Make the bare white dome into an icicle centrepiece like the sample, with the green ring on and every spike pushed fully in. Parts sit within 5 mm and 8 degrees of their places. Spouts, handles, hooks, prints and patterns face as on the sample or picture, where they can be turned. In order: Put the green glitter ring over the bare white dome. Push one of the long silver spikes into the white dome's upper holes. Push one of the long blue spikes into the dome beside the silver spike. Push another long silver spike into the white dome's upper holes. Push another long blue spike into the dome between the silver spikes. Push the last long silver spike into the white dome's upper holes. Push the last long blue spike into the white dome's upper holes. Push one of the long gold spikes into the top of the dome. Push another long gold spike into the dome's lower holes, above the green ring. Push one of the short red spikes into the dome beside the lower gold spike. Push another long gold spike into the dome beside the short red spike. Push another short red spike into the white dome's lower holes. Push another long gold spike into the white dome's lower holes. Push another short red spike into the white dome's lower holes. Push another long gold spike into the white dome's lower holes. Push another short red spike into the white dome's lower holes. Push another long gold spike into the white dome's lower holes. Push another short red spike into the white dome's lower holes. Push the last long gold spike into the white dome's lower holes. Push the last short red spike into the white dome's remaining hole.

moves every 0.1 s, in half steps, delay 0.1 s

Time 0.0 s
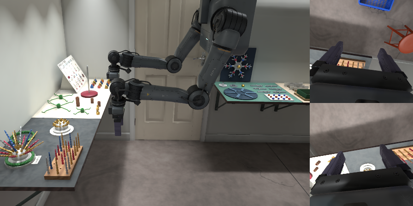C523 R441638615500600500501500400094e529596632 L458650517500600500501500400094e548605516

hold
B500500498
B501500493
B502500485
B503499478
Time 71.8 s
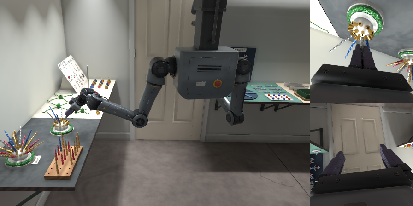C523 R594673734479563575405503470094e634677616 L364676610431571517496521402009e479672595

L492516502
L494512501
L497512503500502500500
L497510503
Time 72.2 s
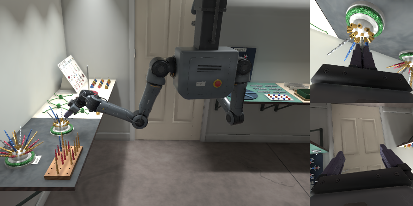C523 R594673734479563575405503470094e634677616 L363678610431571518496521402009e480672592

L495516503
L491524504
L492524502
L498518498498498498500
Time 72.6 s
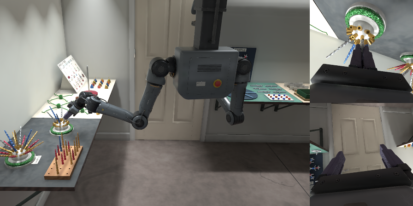C523 R594673734478563575405503470094e634677616 L361681611431570518495521402009e480672589

hold
hold
L500512498
hold
L500512498499500496514
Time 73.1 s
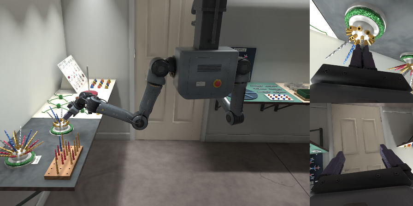C523 R594673734479563575405503470094e634677616 L361681611431570518496520402009e480672588

L500508498500500498500
L500504500
L500502500
hold
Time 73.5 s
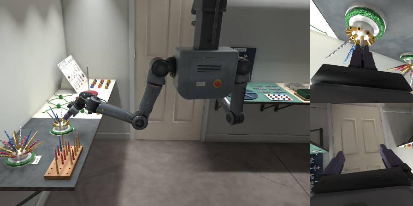C523 R594673734479563575405503470094e634677616 L361682611431570518496520402023e480672589

L498498500500500500500
hold
hold
hold
L512490497
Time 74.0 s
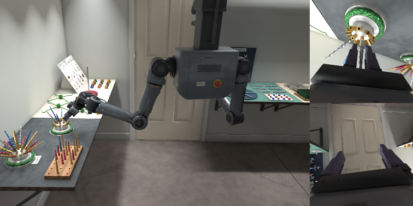C523 R594673734479563575405503470094e634677616 L361682611431570518496520402023e480672589

L527480492
L550476487495496497500
L569480478488494492500
L575490459480490486500
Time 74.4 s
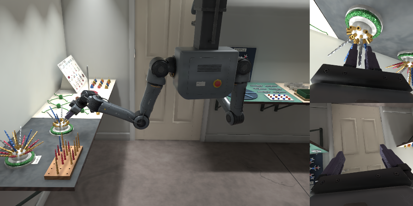C523 R594673734479563575405503470094e634677616 L369677609432572515498518402023e485674595

L570502435476488483500
L555508414476488483500
L539512401478490482500
L524510394482494484500
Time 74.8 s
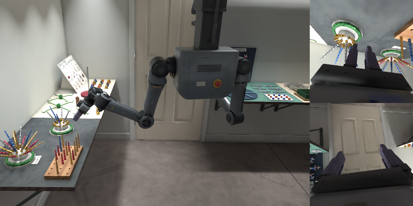C523 R594673734479563575405503470094e634677616 L382678593440580496507501400023e488675599

L511508393486496485500e463490518
L499508396491496488500e451486509
L489508396495498489500e444482496
L481512398500502490500e436478490
